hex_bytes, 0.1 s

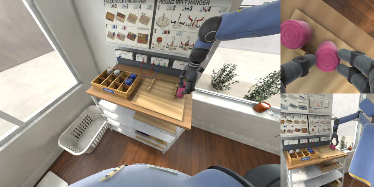R 298 458 473, 0 100 0, 14 0 -99, 38, tips 0 -32 177, 15 29 178, -15 29 178. Camera 547, 0 73 68, 100 0 0

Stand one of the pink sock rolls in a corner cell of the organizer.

800800800800800800D97800800800800800800800800800
